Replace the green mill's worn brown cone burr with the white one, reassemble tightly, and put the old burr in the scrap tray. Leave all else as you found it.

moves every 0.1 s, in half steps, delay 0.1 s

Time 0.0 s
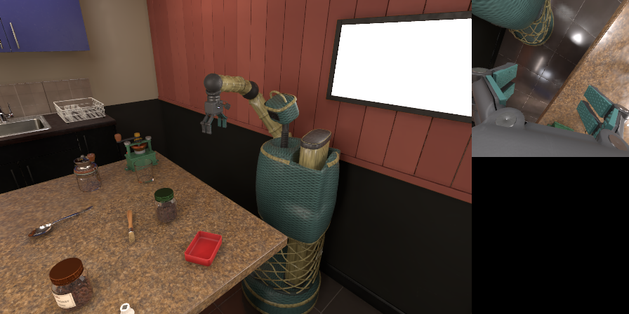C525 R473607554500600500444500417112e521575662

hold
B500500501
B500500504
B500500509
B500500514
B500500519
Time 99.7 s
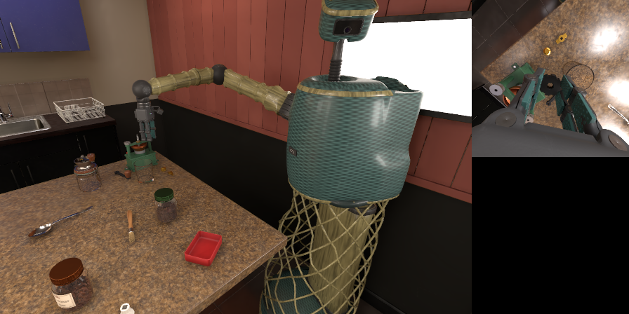C525 R393614547499600500472500404033e475547636

R580518427499570498500
R576522428499570498500
R574530429499570498500
R565548437499570498500
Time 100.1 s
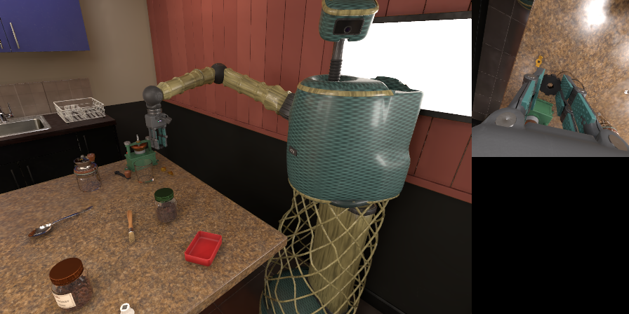C525 R409619533499600501428500431033e474546634

R554570449499570498500
R536590468499570498500
R517598483499568498500
R508602494499556498500
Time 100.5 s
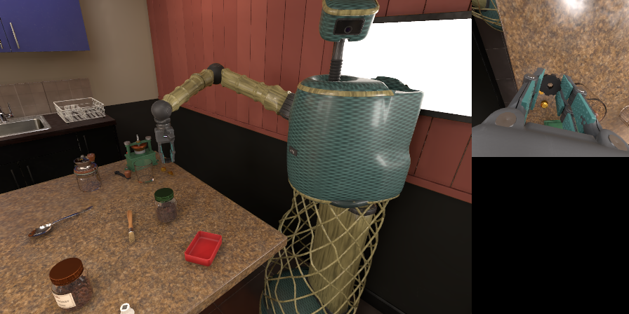C525 R418637525500600501403500475033e470548629

R503596497498540501500e484538493
R502580499500520503500
R500562500
R500546500
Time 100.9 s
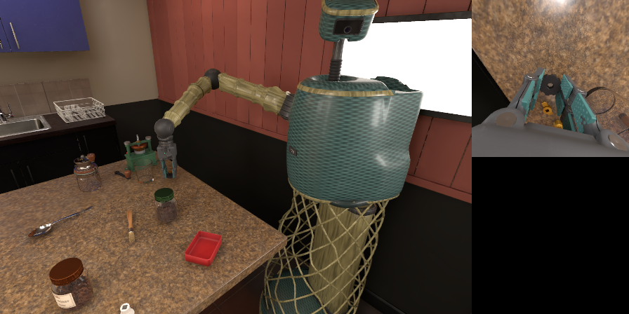C525 R418655525500600500400500493033e466554627

R500536500500500500500
R500520500
hold
R502502499
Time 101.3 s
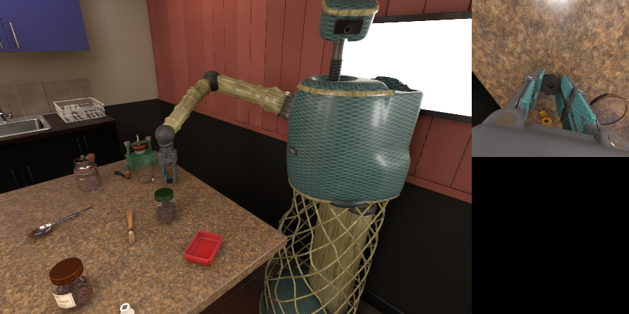C525 R418659525500600500400500494033e465556626

hold
R502502499500500500513
hold
hold
hold
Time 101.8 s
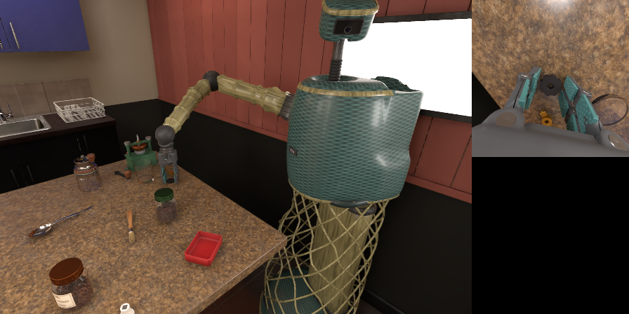C525 R418660525500600500400500494046e465556626

R502494499
R502476499
R502452499500508500497
R502426499500542500500
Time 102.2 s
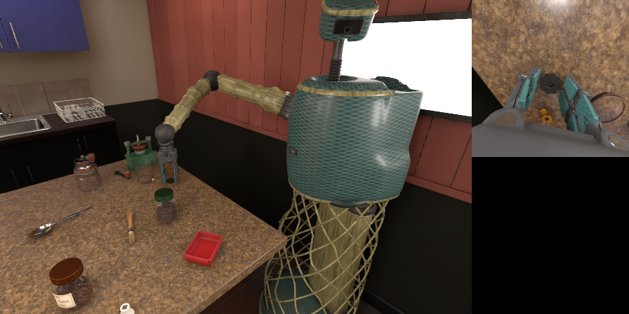C525 R418655525500600500400500496046e466554627

R502408499500580500500
R500394500500600500500
R498390501500602500500e522458511
R489392514502602499500e524462514
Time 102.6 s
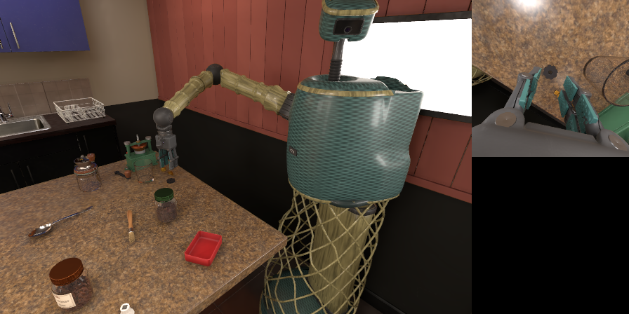C525 R418633525499600500419499559043e471545630

R477400532500602497500
R460422556499602498500
R448446573500602500500
R440468585502602499500
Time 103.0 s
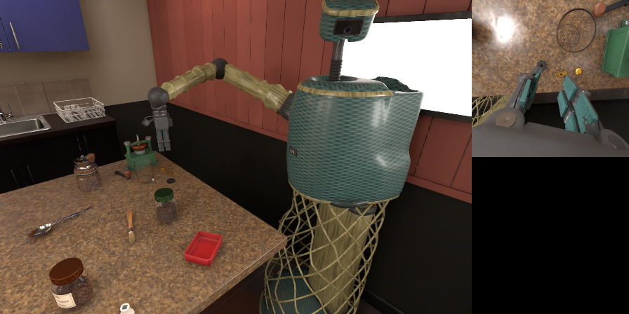C525 R410616536500600500483500598043e477539635

R435480589502602499500
R434486590502604499500e518504522
R437484590501604502500e515504519
R437484590501602502500e511502514
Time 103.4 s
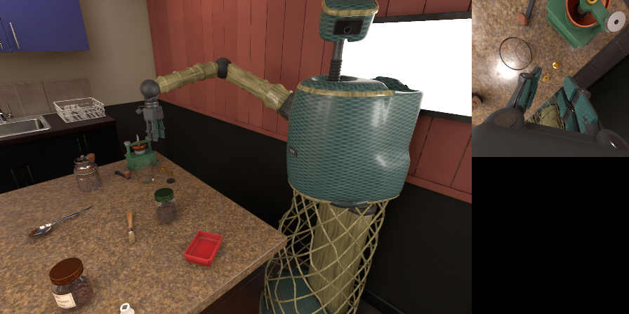C525 R396612556500600499556500583043e481540640

R434484590501602502500e506500508
R435486589503602500500e501500502
R439490586503602500500e500496497
R448504573503602500500e499496496
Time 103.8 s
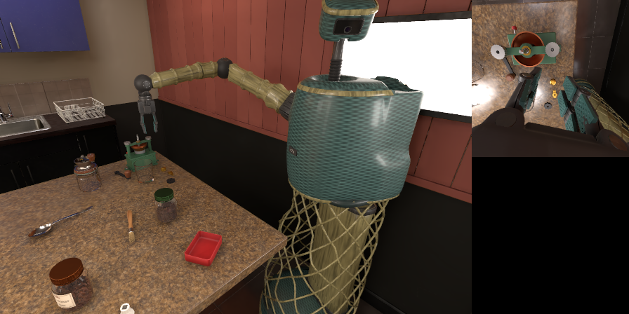C525 R382609575500600500598500521043e482540641

R462522552501602502500
R480536526501602502500
R494542505502596499500
R500528497502562499500
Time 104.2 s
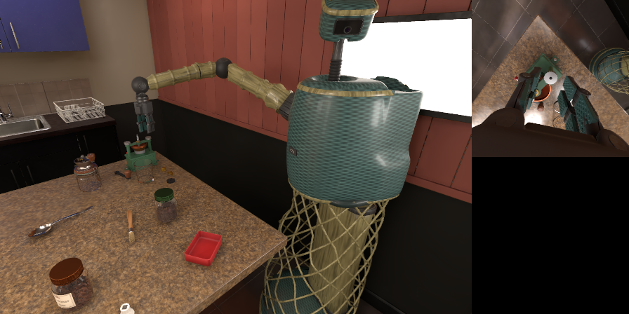C525 R376615582501600500586499449043e481539639

R500508497501522502500
R502498499
hold
R502498499500500500500
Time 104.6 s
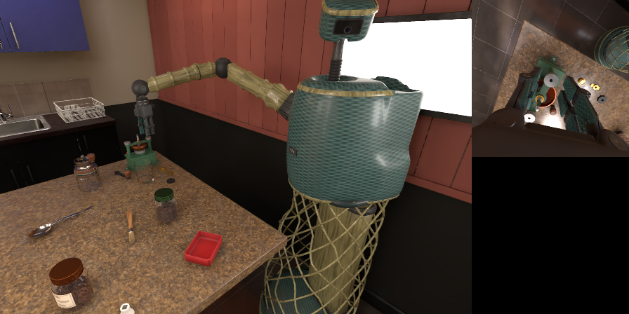C525 R376617582500600500580500440043e481539639

hold
R502502499500502500500
R503512497500508500500
R503524497500514500500
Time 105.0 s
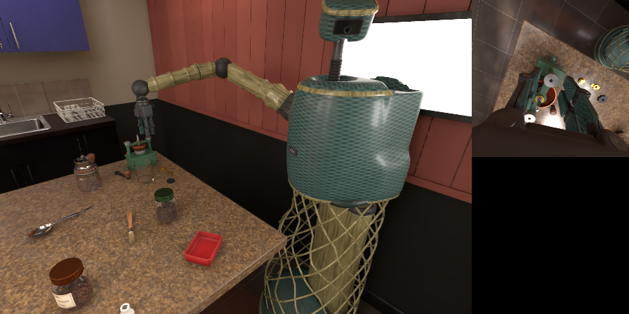C525 R376618582500600500579500438043e481540639

R500528497500516500500
R500524497500514500500
hold
hold
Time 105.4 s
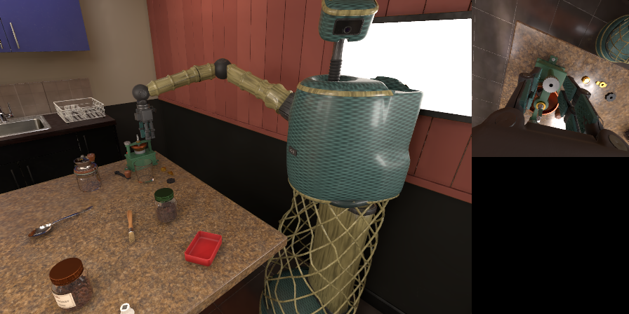C525 R376623582500600500572500431043e480541639

R502498499
R502498499500500500460
R502500499500500500460
R502500499501500502462
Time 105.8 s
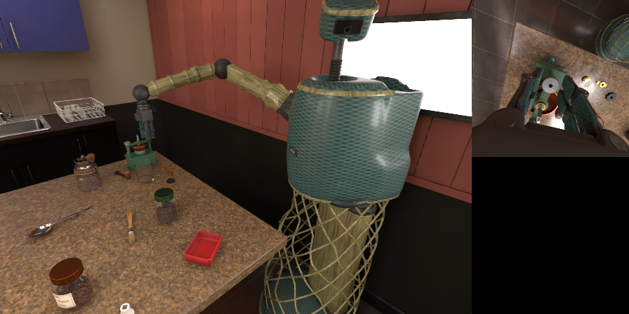C525 R376623582500600500572500431027e480541639

hold
R500500500500478500500
R500500500500442500500
R500500500501414502500e502524512
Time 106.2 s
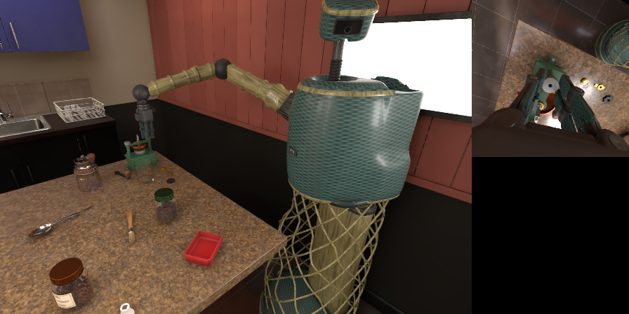C525 R377623582500600500584500446027e480541639

R500500500501402502500
R500498500501398502500
R500500500501398502500e501518507
R500500500498396501500
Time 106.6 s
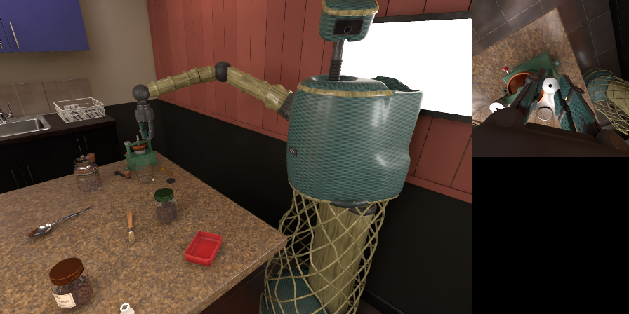C525 R377623582501600500598499517027e480546641

R500500500498396501500
R500500500500398503500
R500500500498398501500
R500498500498398501500
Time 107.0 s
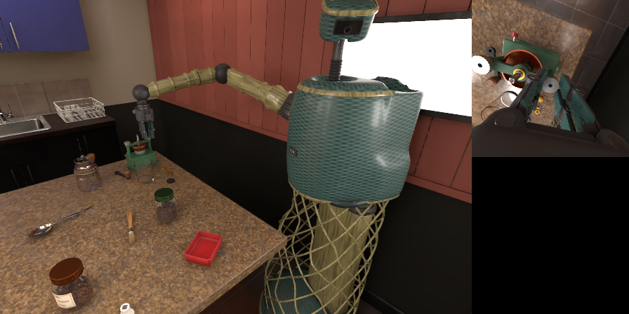C525 R377623582501600500559499581027e480548641

R500500500498398501500
R500500500498398501500
R500500500498398501500
R500500500498398501500
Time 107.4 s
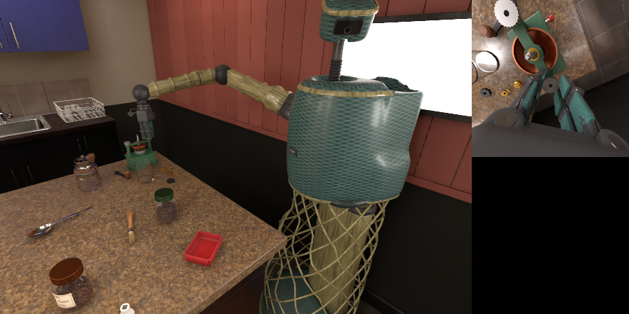C525 R377623582500600501487499599027e480549642

R500500500498398501500
R500498500498398501500
R502498499498398501500e501516507
R502500499497398500500
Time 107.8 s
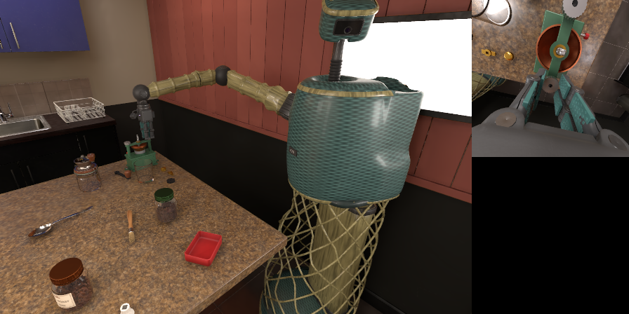C525 R377623582500600501422499563027e480552643

R502500499499398498500
R502500499500398500500
R500500497500398500500
R502498499500398500500
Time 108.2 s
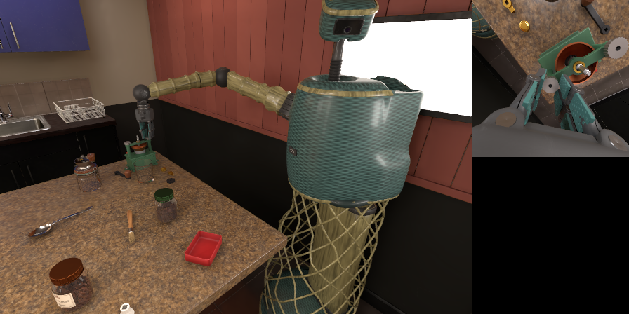C525 R377623582500600500400500491027e480553643

R502498499500398500500
R502498499500398500500
R502500499500398500500
R502500499500398500500
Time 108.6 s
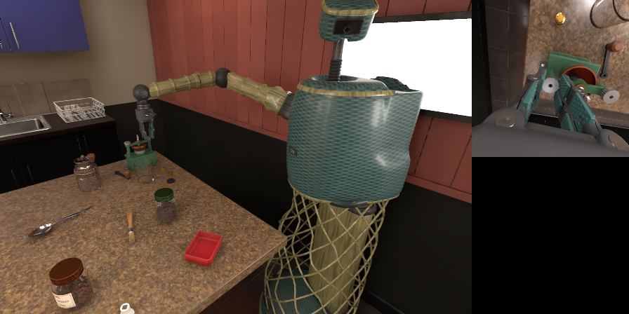C525 R376623582500600500434500425027e480554644

R502500499500398500500e500512503
R503498497500396500500
R503498497500398500500
R503498497500402500500
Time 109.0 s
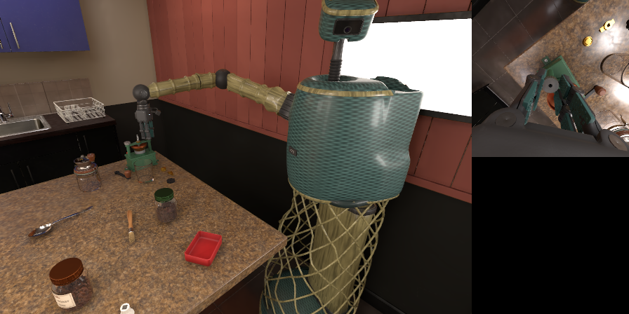C525 R376622582500600500504500400027e480556644

R503498497500436500500
R503500497500474500500
hold
hold
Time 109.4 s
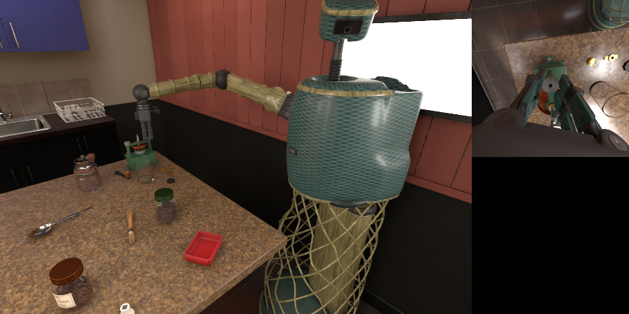C525 R376622582500600500533500405027e480556644

R502500499500500500510
R502500499500504500508
R502500499500536500500
R500498497500572500500
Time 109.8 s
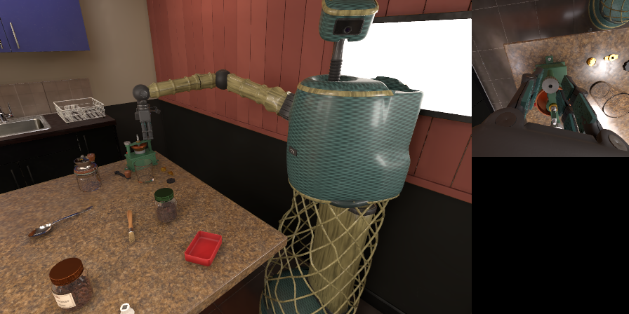C525 R377623582500600500523500403035e480556644

R500496497500594500500
R502498499500600500500
R502498499500602500500e500500500
R502498499500602500500
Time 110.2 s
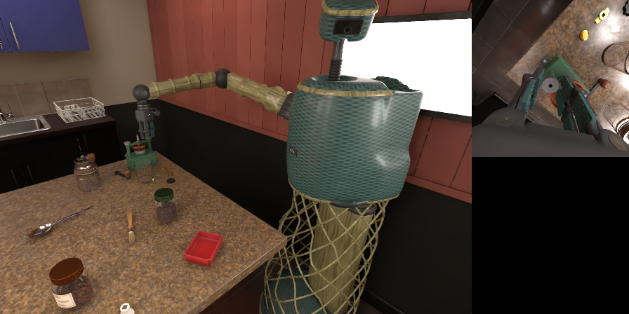C525 R376622582500600500452500412035e480555644

R502500499500602500500
R500498497500602500500
R502498496500602500500
R502498499500602500500
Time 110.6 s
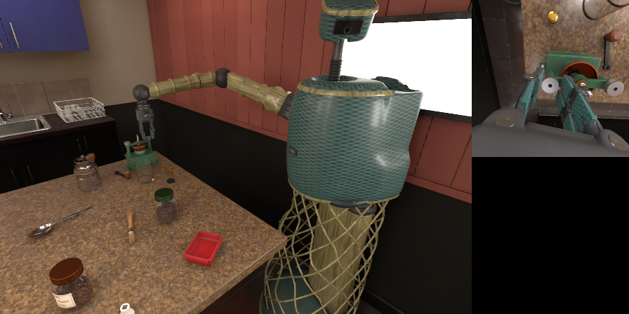C525 R376623582500600500405500469035e480553643

R502498499500602500500
R502498499500602500500
R502498499500602500500e500500500
R502498499500602500500
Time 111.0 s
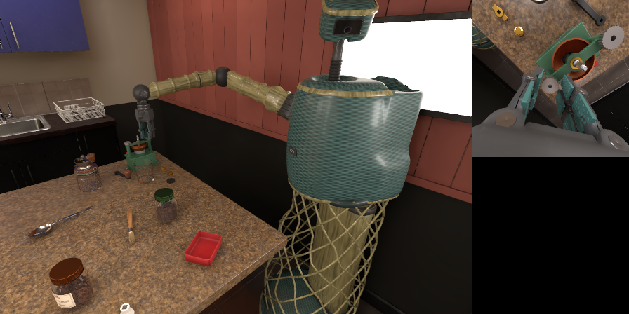C525 R376622582500600500410500543035e480552643

R500500500500602500500
R500498500500602500500
R502498499500602500500
R503498497500602500500
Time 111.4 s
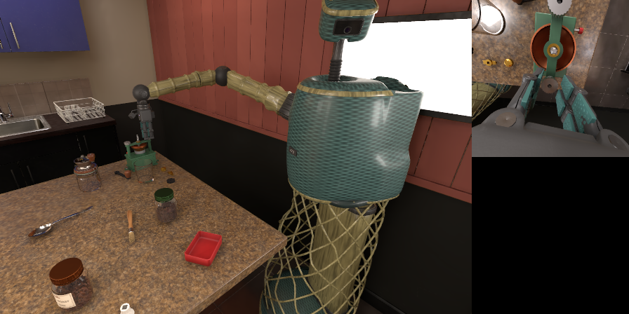C525 R376623582500600500465500593035e480550642

R503498497500602500500
R500498497500602500500
R500498497500602500500
R502500499500602500500e500498500
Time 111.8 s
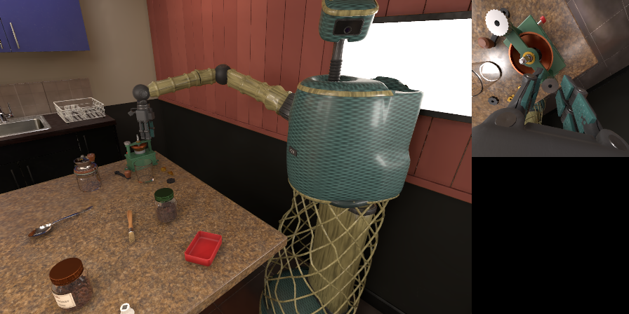C525 R376623582500600500539500592035e480548642

R502498499500602500500
R502498499500596500465
R500498497500562500500
R502498499500520500500
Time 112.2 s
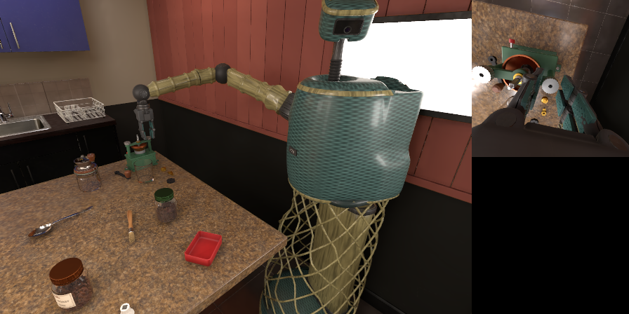C525 R377623582500600500586500551028e480547641

R500498497500468500500
R502498499500428500500
R502498499500406500500
R502498499500398500500
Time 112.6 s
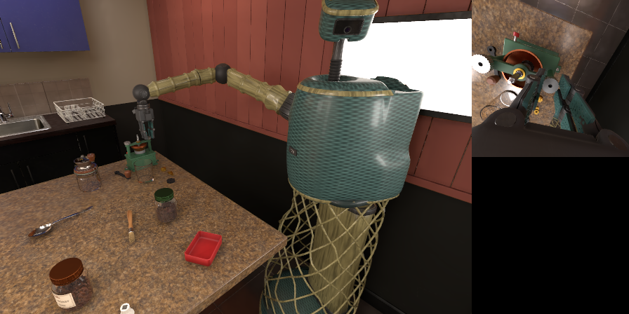C525 R376623582500600500557500582027e480548642

R502498499500398500500
R502498499500398500500
R502498499500398500500
R502498499500398500500
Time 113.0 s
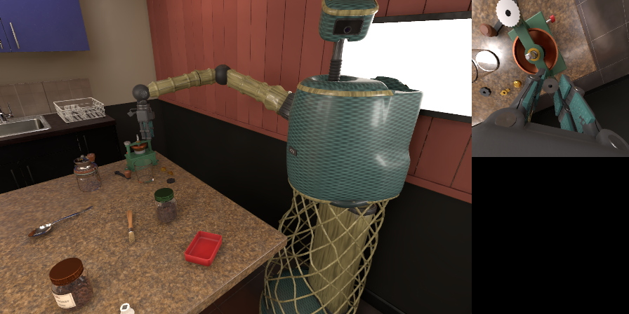C525 R376622582500600500485500599027e480549642

R502498499500398500500e498518504
R502498499500398500500
R502498499498398501500
R502498499500398500500
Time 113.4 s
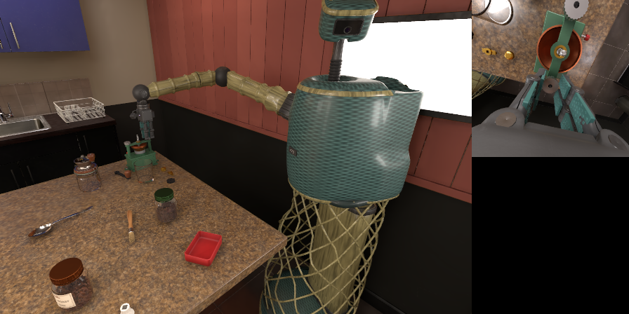C525 R376622582500600500421500561027e480552643

R502498499500398500500
R502498499500398500500
R502498499500398500500
R502498499500398500500
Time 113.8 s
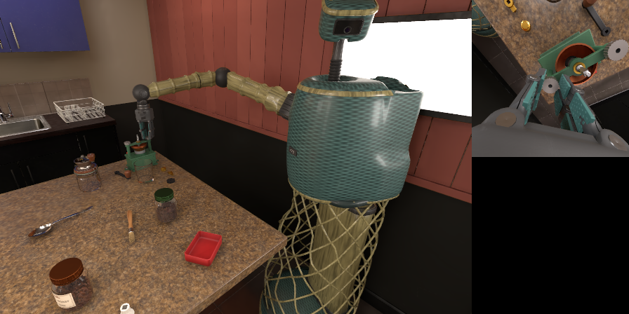C525 R377622582500600500401500489027e480553643

R502498499500398500500
R502498499500398500500
R502498499500398500500
R502498499500398500500
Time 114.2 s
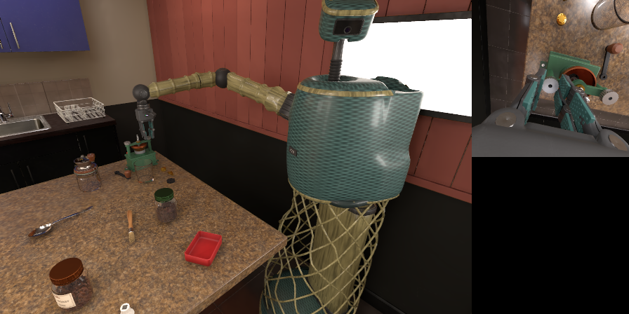C525 R377622582500600500436500424027e480554643

R502498499500398500500
R502498499500398500500
R502498499500398500500e500512503
R502498499500406500500
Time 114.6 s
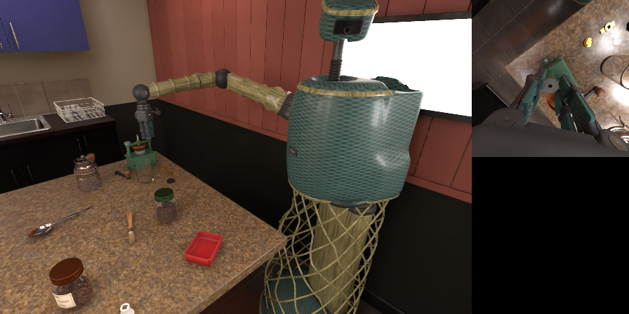C525 R377622582500600500506500400027e480556644

R500498497500440500500
R500498497500478500500
hold
hold
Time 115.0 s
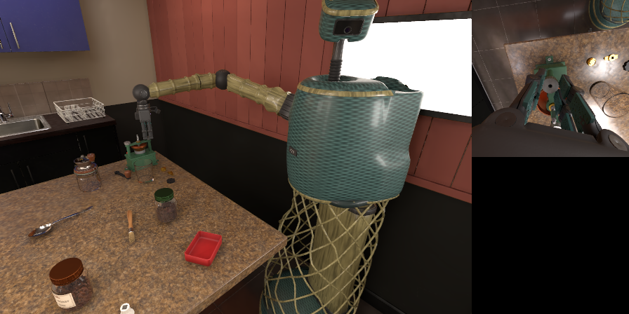C525 R377622582500600500532500405027e480556644

hold
R502498499500498500510
R502498499500502500507
R502498499500536500500
R502498499500572500500
R500498497500592500500
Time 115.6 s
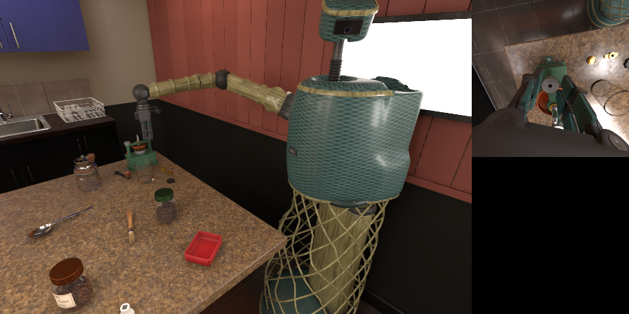C525 R377622582500600500515500401034e480556644

R500498497500600500500
R502500499500602500500
R503500500500602500500
R502498499500602500500e501500502
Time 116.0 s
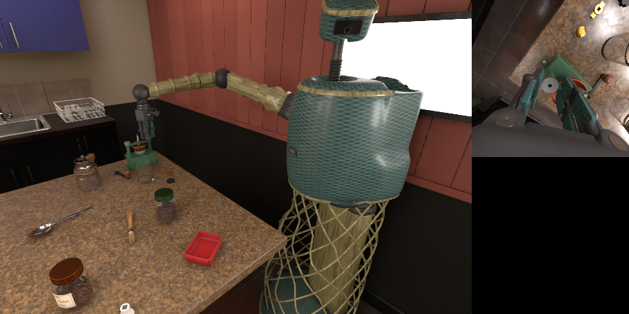C525 R376622582500600500444500417034e480554643

R502498499500602500500
R502500499500602500500
R502498499500602500500
R502498499500602500500
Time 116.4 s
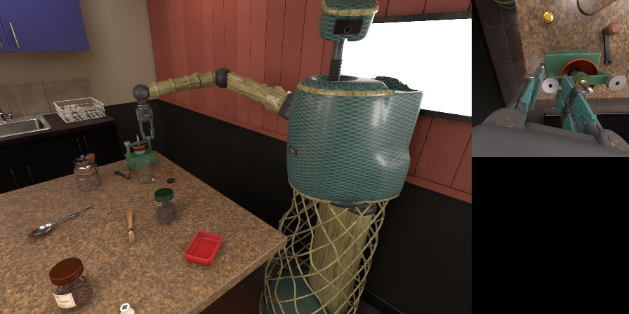C525 R377623582500600500402500479034e480553643

R500498497500602500500
R502500499500602500500
R502498499500602500500
R502498499500602500500
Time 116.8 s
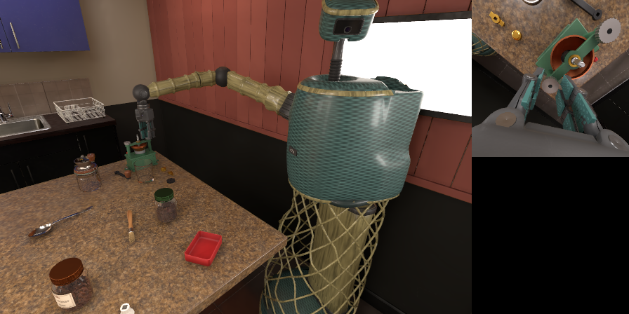C525 R377623582500600500414500552034e480551643

R502498499500602500500e499498498
R500498497500602500500
R502498499500602500500
R502498499500602500500
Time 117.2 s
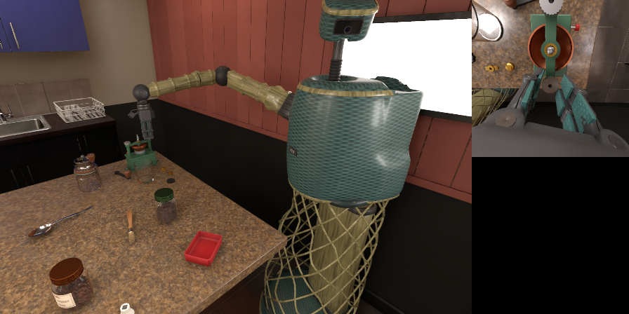C525 R376622582500600500474500597034e480550643

R502498499500600500500
R500498497500600500500
R500498497500602500500
R502498499500604500500e497496497
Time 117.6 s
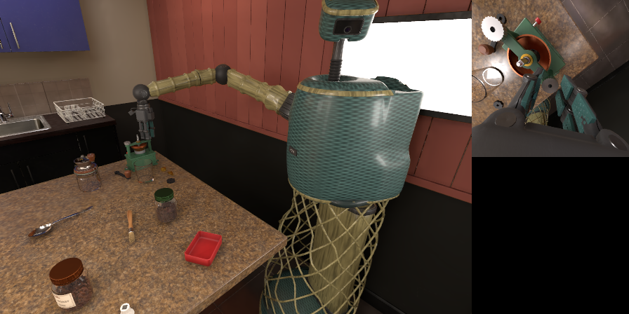C525 R376623582500600500547500588034e480548642

R502498499500596500466
R502500499500562500500
R502498499500518500500
R500498497500466500500
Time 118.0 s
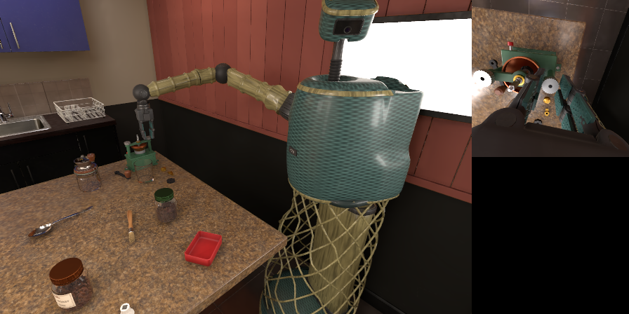C525 R376622582500600500587500549027e480547642

R502498499500428500500
R502498499500408500500
R502498499500400500500
R502498499500398500500
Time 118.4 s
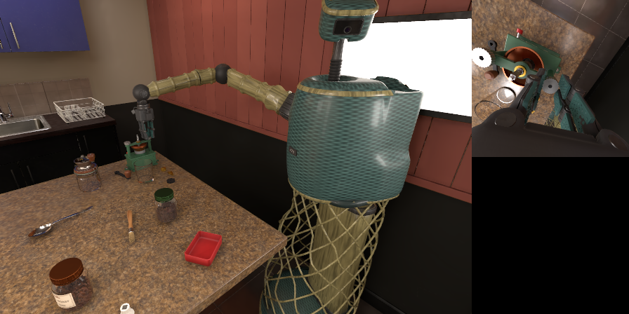C525 R376622582500600500550500587027e480548642

R502498499500396500500
R502498499501398502500
R502498499501398502500
R502498499500398500500e501512504
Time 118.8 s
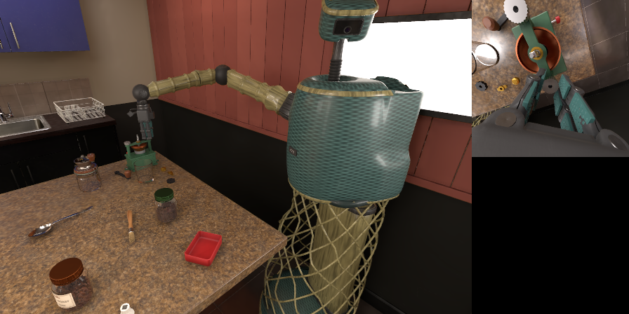C525 R376622582500600500476500597027e480550642

R502498499500398500500
R502498499500398500500
R502498499500398500500
R502498499498398501500
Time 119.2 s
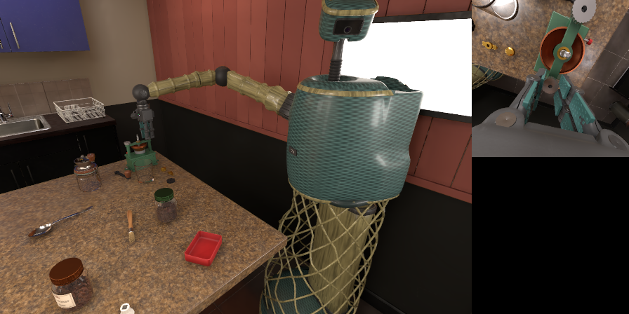C525 R376622582500600500415500553027e480552643

R503498500498398501500
R503498500500398500500
R502498499501398502500
R502498499501398502500e501514504
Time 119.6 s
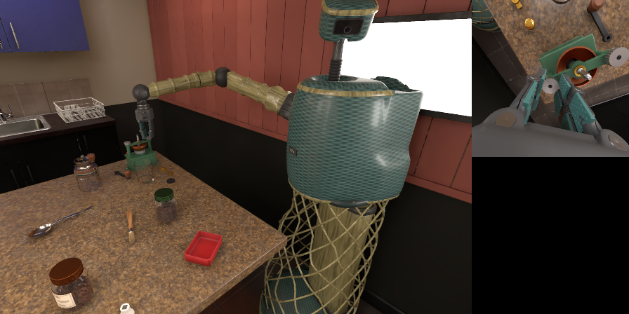C525 R377622582500600500402500480027e480553643

R500498500500398500500
R500498500498398501500
R502498499498398501500
R502498499498398501500
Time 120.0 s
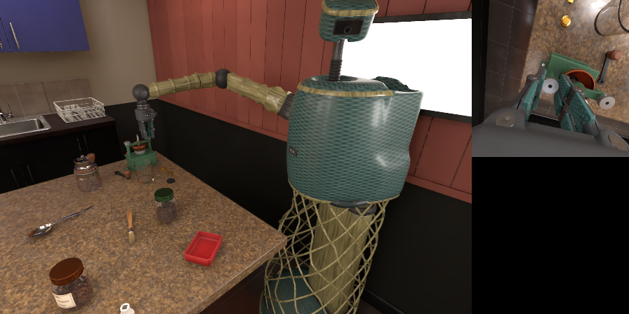C525 R377622582501600500443500418027e480555644

R502498499498398501500
R502498499498398501500
R500498497498404501500
R500498497498440501500
